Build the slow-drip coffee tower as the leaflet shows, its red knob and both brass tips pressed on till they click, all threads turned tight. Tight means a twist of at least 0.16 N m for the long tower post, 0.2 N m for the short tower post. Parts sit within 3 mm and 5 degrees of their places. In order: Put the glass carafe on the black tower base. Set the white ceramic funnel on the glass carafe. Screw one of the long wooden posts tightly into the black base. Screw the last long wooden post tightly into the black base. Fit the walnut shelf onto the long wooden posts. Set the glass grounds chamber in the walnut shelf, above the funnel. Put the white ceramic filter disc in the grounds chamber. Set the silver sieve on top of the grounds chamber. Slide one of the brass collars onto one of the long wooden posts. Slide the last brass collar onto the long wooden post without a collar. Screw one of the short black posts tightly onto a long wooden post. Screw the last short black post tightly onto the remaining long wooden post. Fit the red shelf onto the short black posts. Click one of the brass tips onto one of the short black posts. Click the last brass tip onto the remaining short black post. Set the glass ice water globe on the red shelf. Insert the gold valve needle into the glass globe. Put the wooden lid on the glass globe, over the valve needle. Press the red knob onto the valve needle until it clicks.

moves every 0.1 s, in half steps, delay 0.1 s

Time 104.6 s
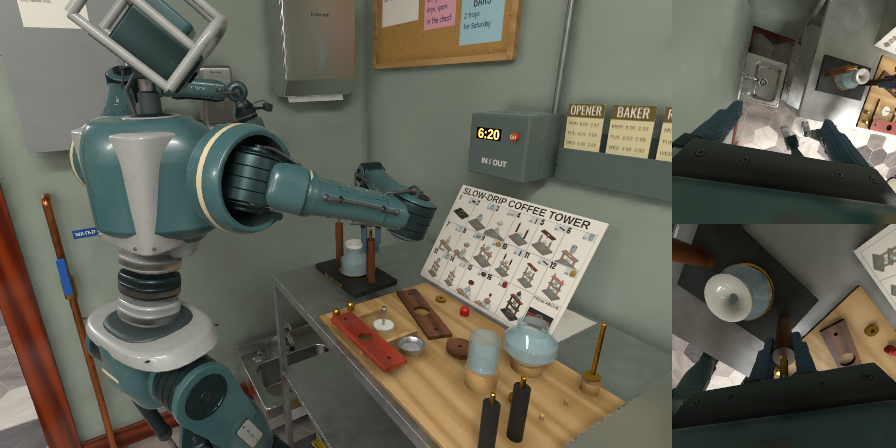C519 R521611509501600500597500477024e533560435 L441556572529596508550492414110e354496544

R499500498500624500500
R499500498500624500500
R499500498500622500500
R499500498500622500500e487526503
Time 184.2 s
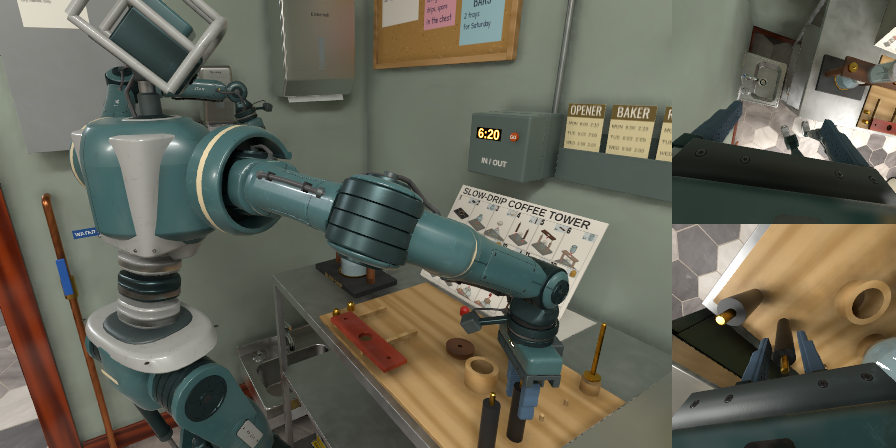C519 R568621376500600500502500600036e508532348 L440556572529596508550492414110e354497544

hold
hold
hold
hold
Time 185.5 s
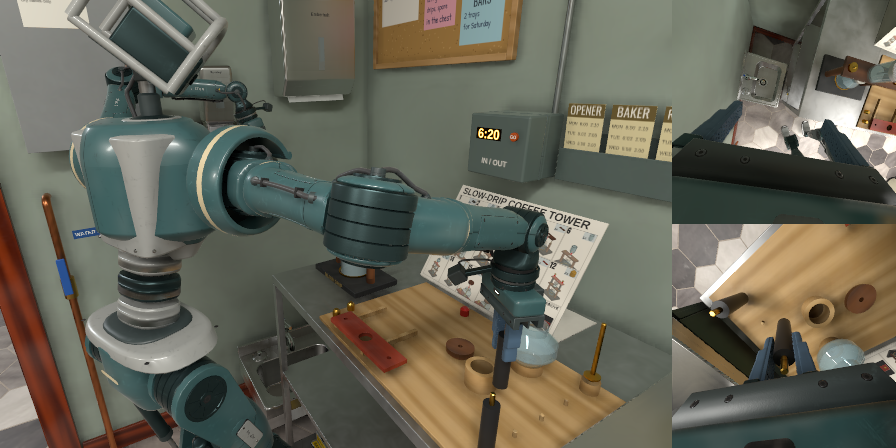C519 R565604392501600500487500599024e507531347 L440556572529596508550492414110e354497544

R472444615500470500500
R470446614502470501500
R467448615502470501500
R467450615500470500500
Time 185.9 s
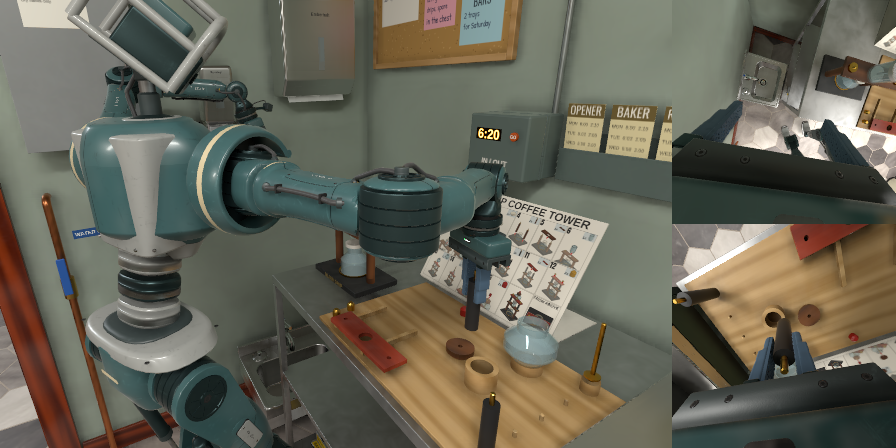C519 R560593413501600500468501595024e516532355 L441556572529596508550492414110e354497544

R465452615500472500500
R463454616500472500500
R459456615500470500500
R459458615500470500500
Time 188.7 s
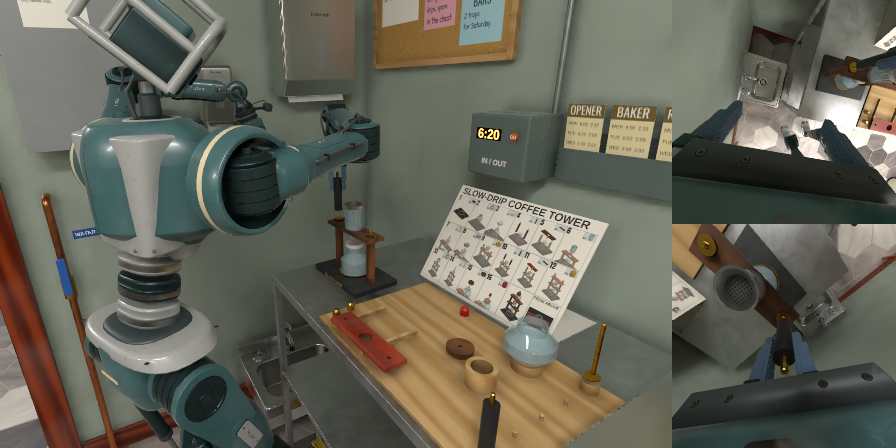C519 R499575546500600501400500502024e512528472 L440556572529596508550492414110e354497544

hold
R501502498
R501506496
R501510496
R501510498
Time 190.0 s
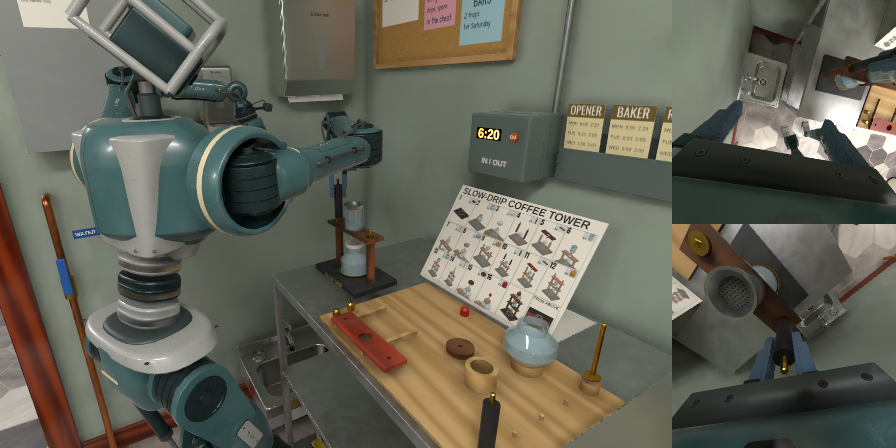C519 R499581546500600501400500502024e513531471 L440556572529596508550492414110e354497544

R500500500500500500500
R501500498
hold
hold
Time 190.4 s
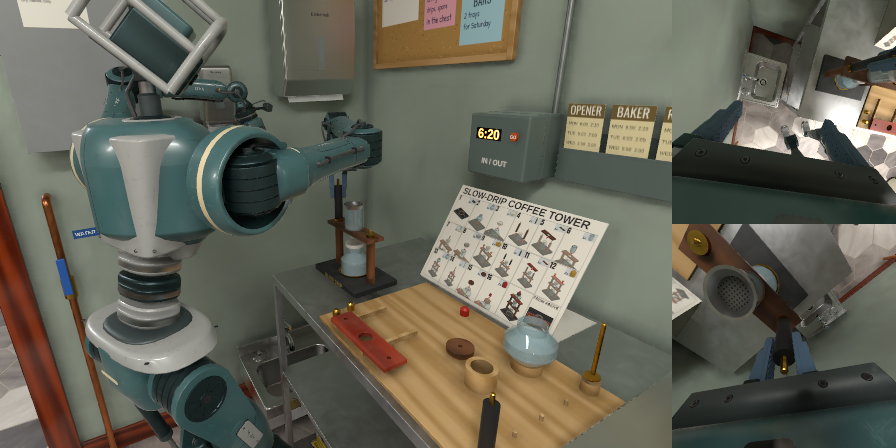C519 R499581546500600501400500502024e513531471 L441556572529596508550492414110e354497544

hold
hold
R501500498498550499500
R501502498498600499500
R501502498500622500500
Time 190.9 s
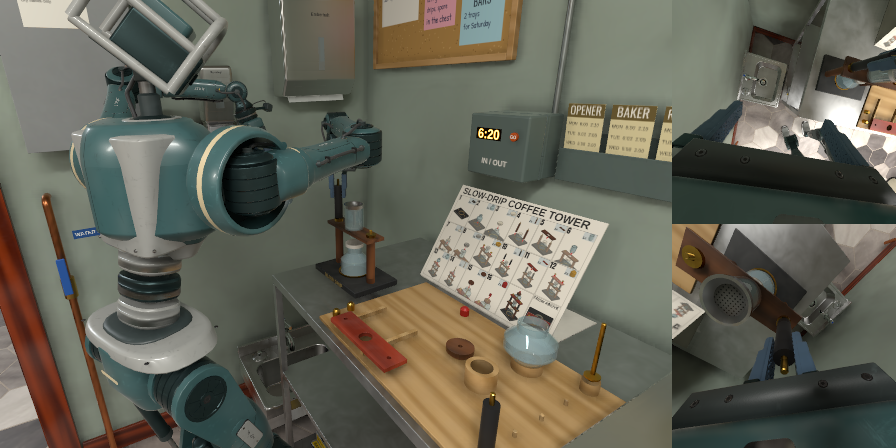C519 R499581546500600501403500525024e513531472 L440556572529596508550492414110e354497544

R501502498500622500500
R500502500498624499500
R500502500498624499500
R501502498498624499500
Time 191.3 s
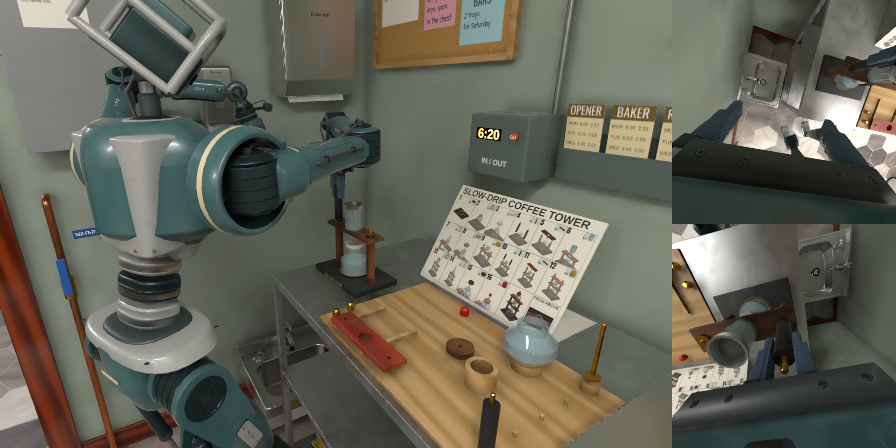C519 R499581546501600500459500591024e512531472 L440556572529596508550492414110e354497544

R501502498498622499500
R501502498498622499500
R501502498498624499500
R501502498498624499500
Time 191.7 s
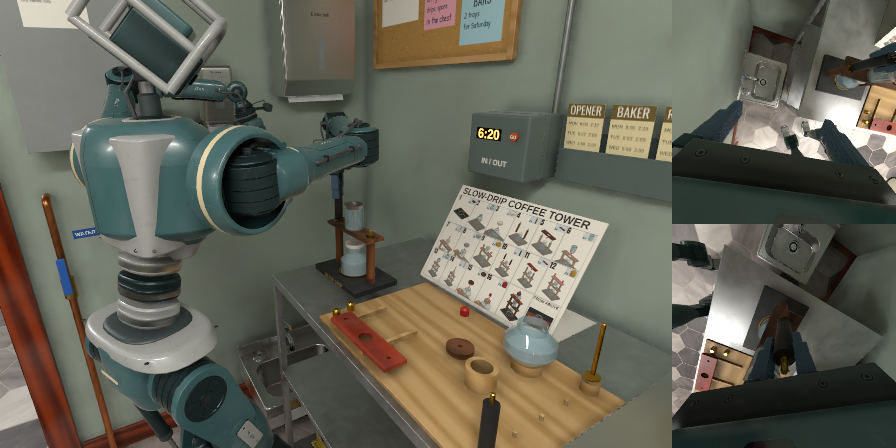C519 R499581546501600499535500594024e511531473 L440556572529596508550492414110e354497544

R501502498498624499500
R501502498498624499500
R501502498498624499500
R501502498498624499500
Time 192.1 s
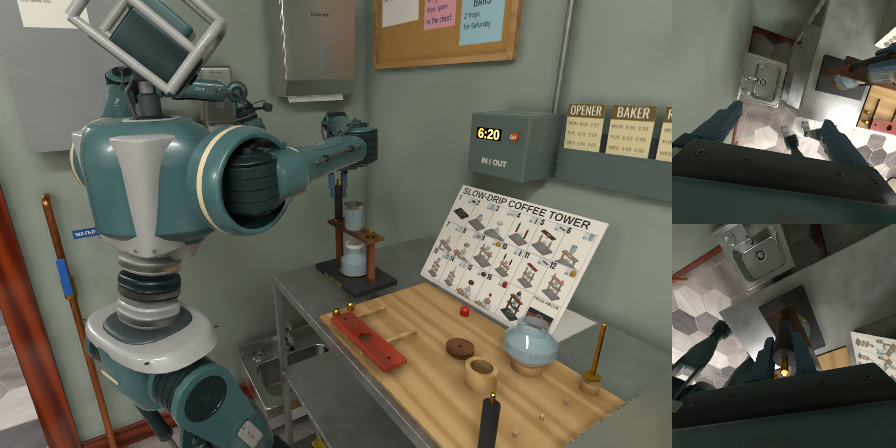C519 R499581546500600498598500519024e510530473 L440556572529596508550492414110e354497544

R501502498498622499500
R501502498498622499500
R501502496498624499500
R501502496498624499500
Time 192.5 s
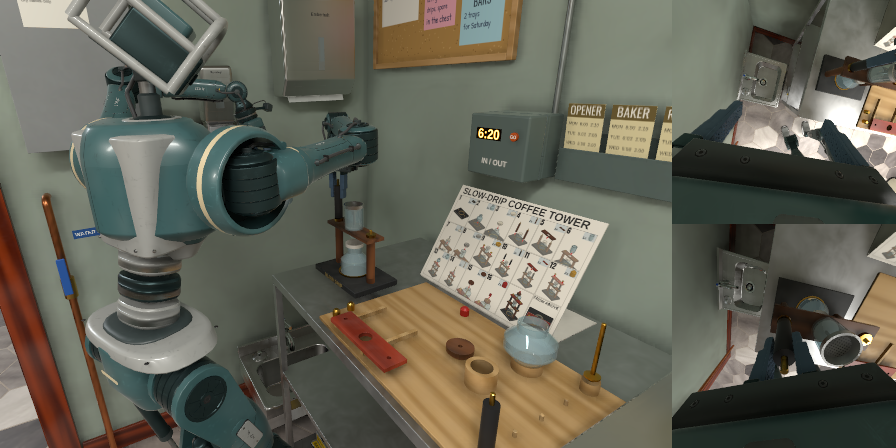C519 R500581546499600498576500435024e511530473 L440556572529596508550492414110e354497544

R501502498498624499500
R501502498498622499500
R501502498500622500500
R501502498500624500500
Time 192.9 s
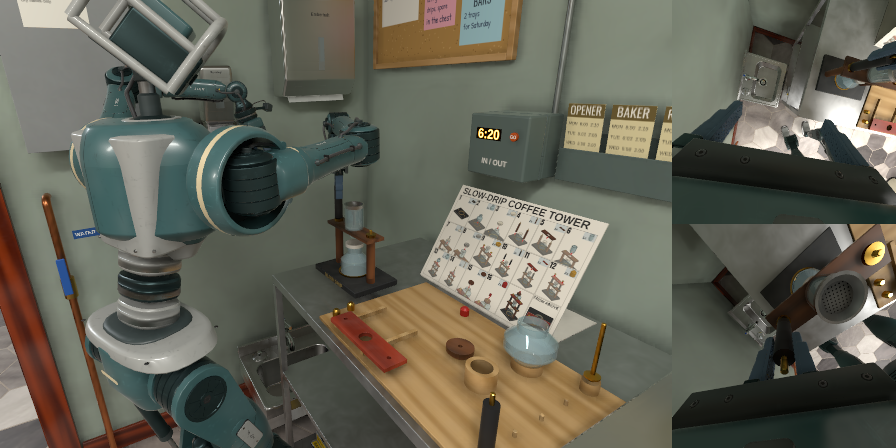C519 R500581546498600499497499400024e511530472 L440556572529596508550492414110e354497544

R501502498498616499500
R501502498498574499500
R501502498500528500500
hold
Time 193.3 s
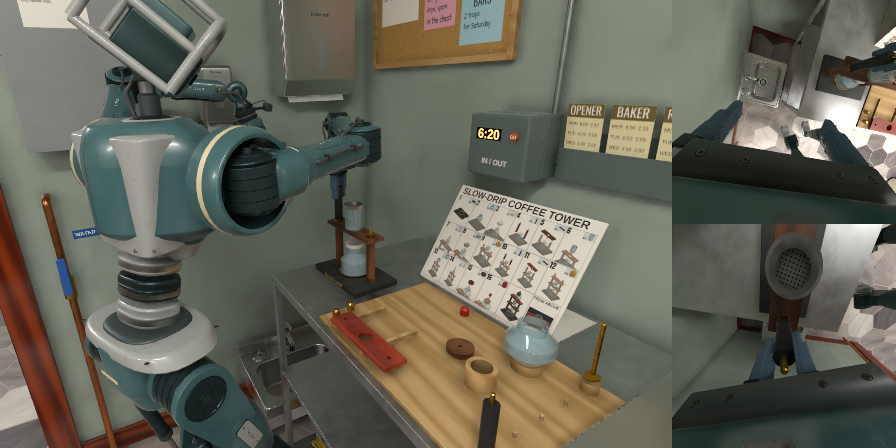C519 R500581546499600500437499422024e512530472 L440556572529596508550492414110e354497544

hold
R500500500500500500500
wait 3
R500500500500500500511
hold
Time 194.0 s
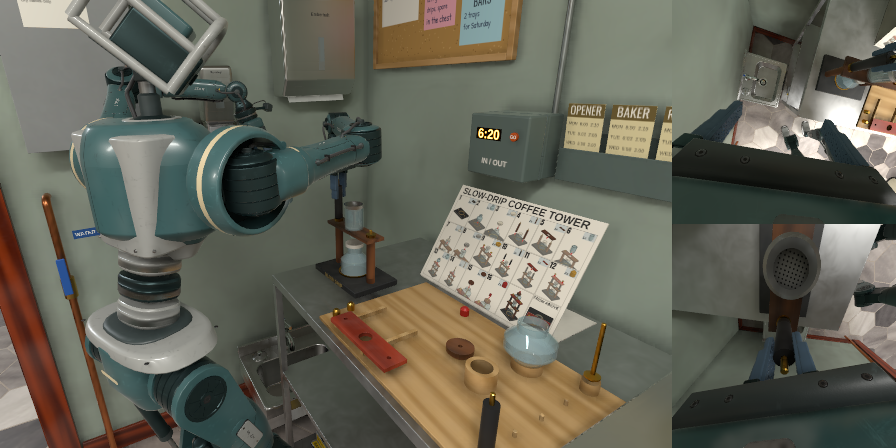C519 R500581546499600500435499424024e512530472 L440556572529596508550492414110e354497544

hold
R500500500
R500500500500496500500
R500500500500462500500
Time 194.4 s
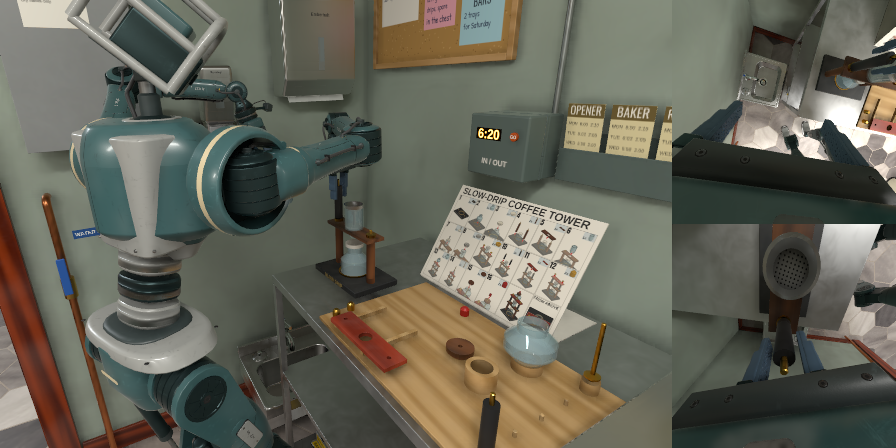C519 R500581546499600500435499424035e512530472 L440556572529596508550492414110e354497544

R500500500500418500500
R499502502500392500500
R499502502500388500500
R500500500500388500500
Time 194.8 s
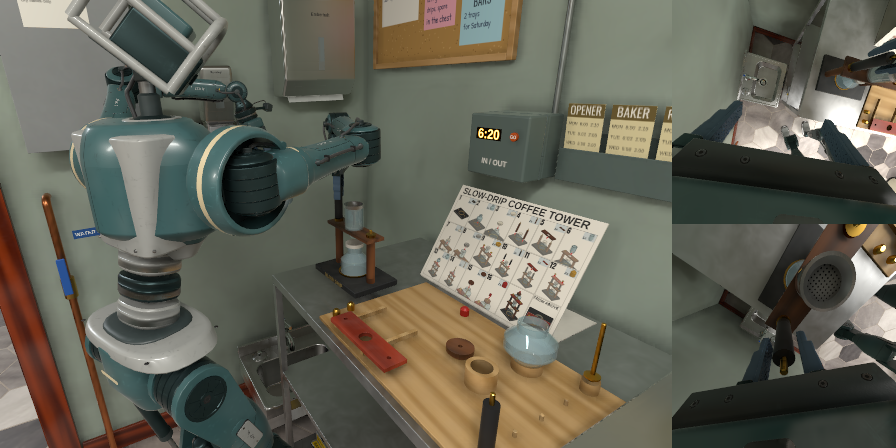C519 R500582546498600500489499401035e512530472 L440556572529596508550492414110e354497544

R500500500500386500500
R499500502500386500500
R499500502500386500500
R500500500500386500500
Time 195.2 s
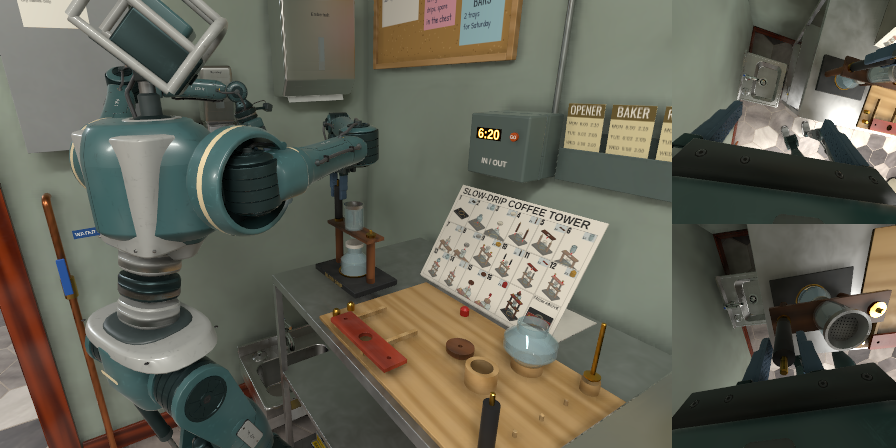C519 R500582546498600498566500425035e511531473 L440556572529596508550492414110e354497544

R500500500500386500500
R500500500500386500500
R498500499500386500500
R498500499500386500500
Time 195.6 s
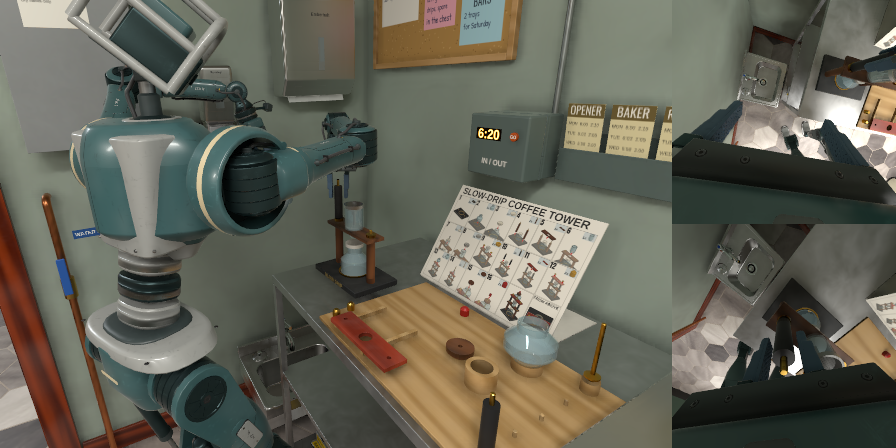C519 R500582546500600498600500498035e510531473 L440556572529596508550492414110e354497544

R500500500500388500500
R500500500500388500500
R500500500500386500500
R500500500499386502500
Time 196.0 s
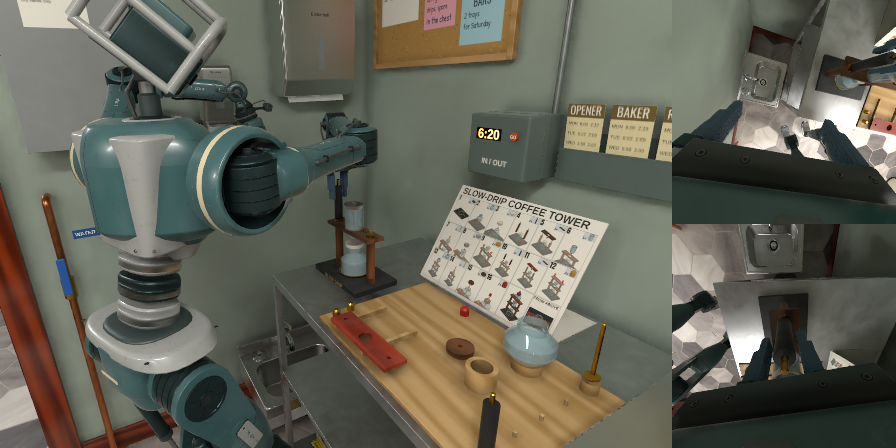C519 R499582546501600498569501572035e510531473 L440556572529596508550492414110e354497544

R500500500499386502500
R501500498500388500500
R501500498500386500500
R500500500500386500500
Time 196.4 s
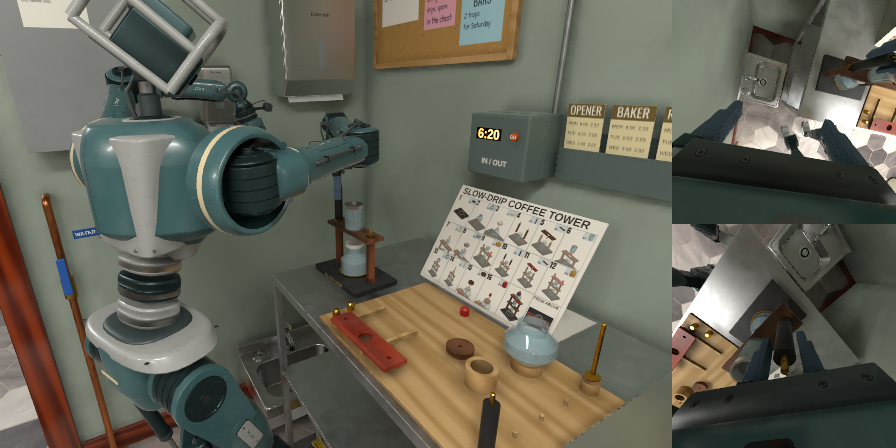C519 R499582546501600499504501600035e511531473 L440556572529596508550492414110e354497544

R500500500500390500478
R500500500500424500500
R501500498500468500500
hold
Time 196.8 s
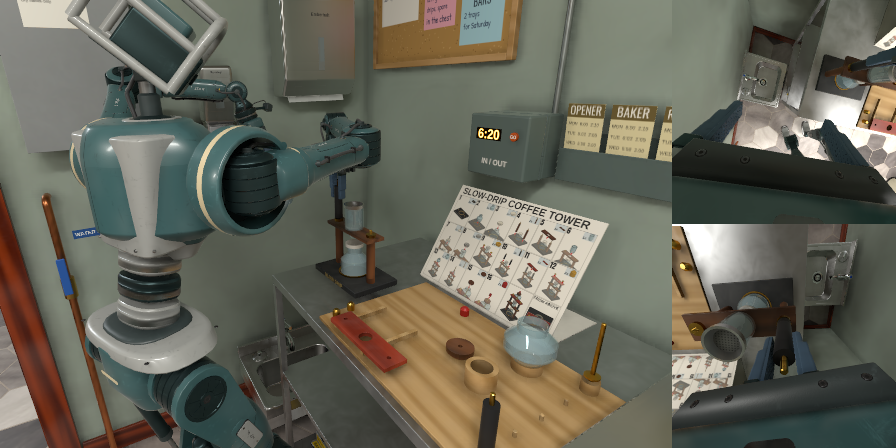C519 R499582546501600500434500575024e512531472 L440556572529596508550492414110e354497544

R500500500500504500500
R500500500500540500500
R500500500500588500500
R500500500500616500500
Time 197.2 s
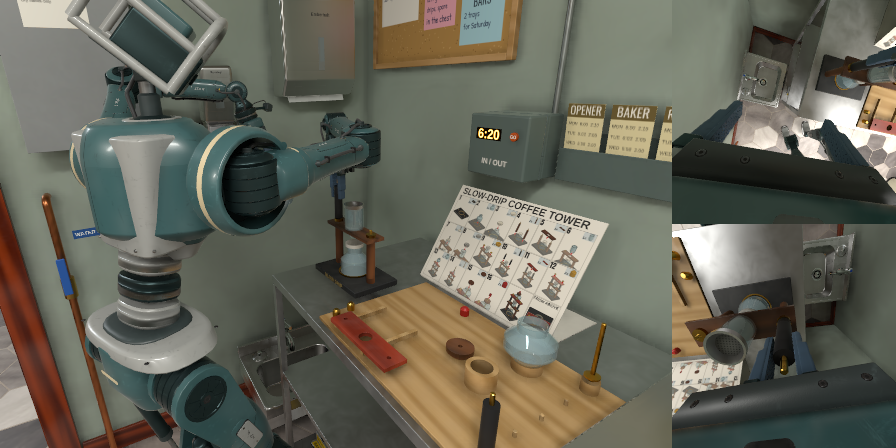C519 R499582546501600500450500587024e512531472 L440556572529596508550492414110e354497544

R500500500500622500500
R500500500500622500500
R500500500500624500500
R500500500500624500500
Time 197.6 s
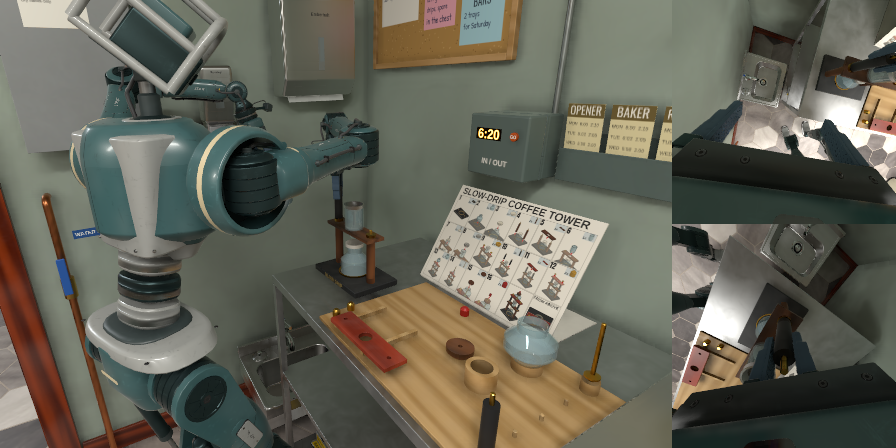C519 R499582546501600499536501593024e511531473 L440556572529596508550492414110e354497544

R500500500500622500500
R500500500500622500500
R502500501500624500500
R502500501500624500500
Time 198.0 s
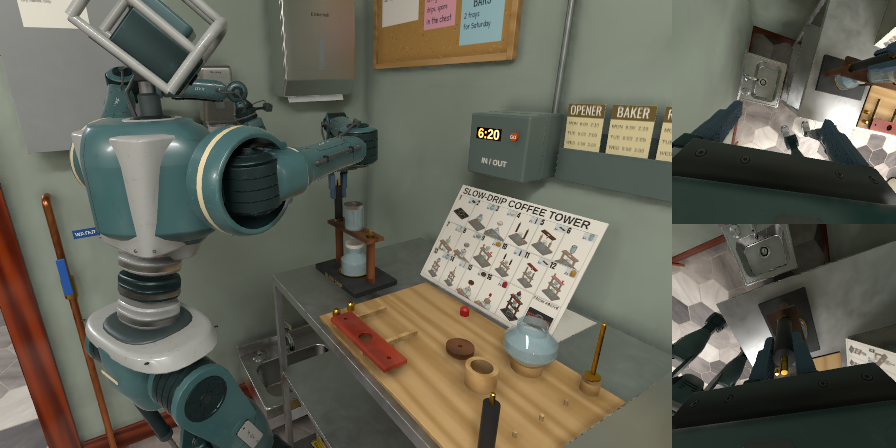C519 R499582546500600498595501530024e510531473 L441556572529596508550492414110e354497544

R500500500498624499500
R501500498498622499500
R501500498498622499500
R502500499498624499500
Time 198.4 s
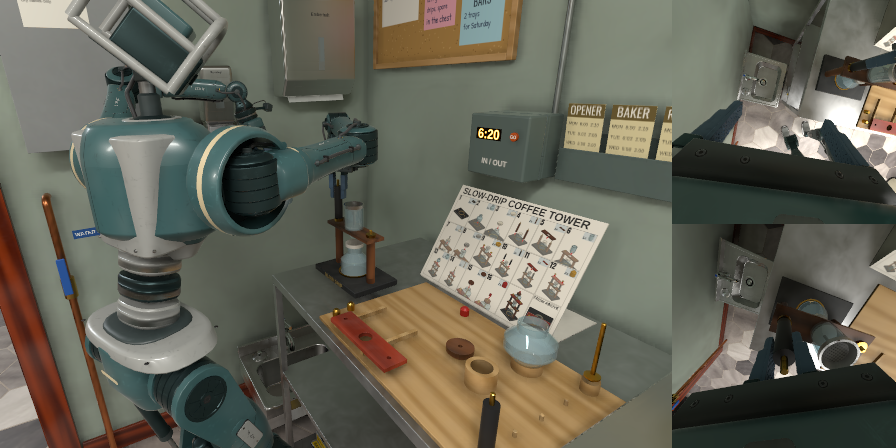C519 R499582546499600498583500445024e510531473 L440556572529596508550492414110e354497544

R501500498498624499500
R501500498498624499500
R501500498498622499500
R501500498498622499500
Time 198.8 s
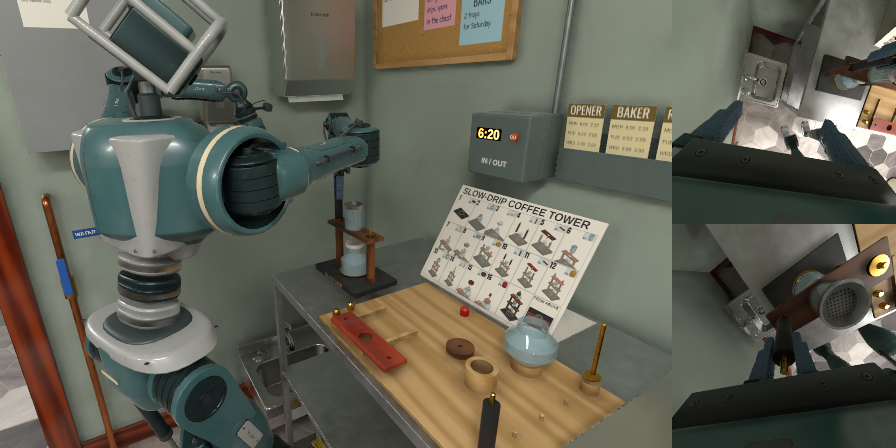C519 R500582546498600499508500400024e511531472 L440556572529596508550492414110e354497544

R501500498498624499500
R501500498498624499500
R501500498498620499500
R501500498498582499500
